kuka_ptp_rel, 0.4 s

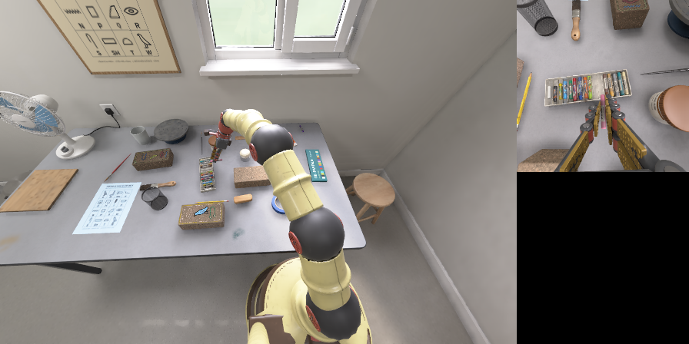R joints -22 40 22 57 29 57 92, 708 401 81, -5 41 -91, 99 10 -1, 10. Torso joints 69. Base. Head -3 53. Camera 54 192 812, 60 -3 -80, -5 -100 0

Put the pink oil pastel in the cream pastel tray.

PTP_REL {A1 -3.28, A2 1.71, A3 0.31, A4 -1.01, A5 2.78, A6 -1.06, A7 -2.33}
GRIP(7.1)
